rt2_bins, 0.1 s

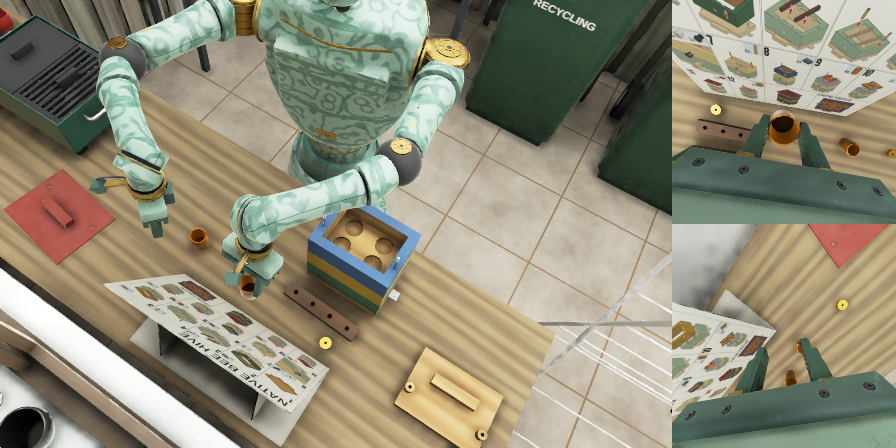R 625 -222 219, 10 -9 -99, -77 -64 -1, 46. L 677 11 199, 25 -6 -97, -27 -96 0, 39. Base. Camera 989 239 1175, -46 -10 -88, -33 94 7

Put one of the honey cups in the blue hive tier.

0 128 128 128 128 128 128 149 128 128 128 128 128 128 170 131 131 129
